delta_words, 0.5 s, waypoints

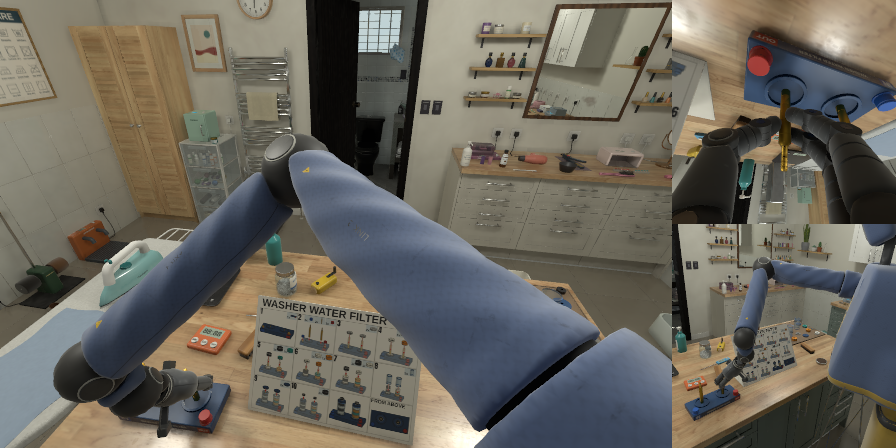R -360 725 445, -9 83 55, -99 -1 -14, 4, tips 0 -14 176, 15 11 177, -15 14 178. Base. Camera 827, 0 51 86, 100 0 0

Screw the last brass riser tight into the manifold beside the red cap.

R left 2 near 1 tipaway 1 cw 12 close 4t500525487i500483493m500479491 B500500500
